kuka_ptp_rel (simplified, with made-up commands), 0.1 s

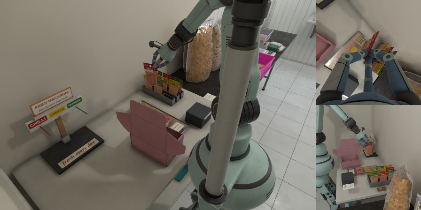R joints 28 5 125 57 28 -3, 465 -140 336, 57 11 -81, 29 -95 7, 0, tips 0 -9 147, 6 4 146, -6 4 146. Torso joints 319. Base. Camera -147 589 837, 49 -61 -62, -77 -64 1

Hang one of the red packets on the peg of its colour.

PTP_REL {A1 -2.95, A2 -1.16, A3 0.21, A4 -1.67, A5 -0.34, A6 1.66}
GRIP(0.5)
